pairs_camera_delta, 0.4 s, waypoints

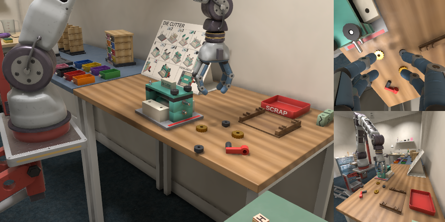R 146 -74 1032, 0 93 38, 97 -9 23, 45, tips 18 -31 147, 18 31 147, -18 30 146, -18 -30 146. Base. Camera 1279, 0 -92 -38

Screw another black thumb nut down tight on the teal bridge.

position x=+46 y=+48 z=-5 rotation rx=-0.2 ry=+15.4 rz=+5.5 grip=-1 thumb thumb_x=+0 thumb_y=+0 thumb_z=+0 index index_x=+0 index_y=+0 index_z=-1 middle middle_x=+0 middle_y=+1 middle_z=+0 ring ring_x=+0 ring_y=+0 ring_z=+0 | base forward=+0 left=+0 turn_left=+0.0
